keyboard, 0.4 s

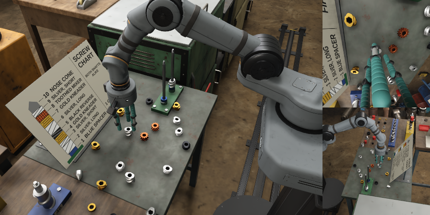R -138 782 701, 1 100 0, 90 -1 43, 47. Base. Camera 841, 0 70 71, 100 1 0

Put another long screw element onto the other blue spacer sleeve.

> f4
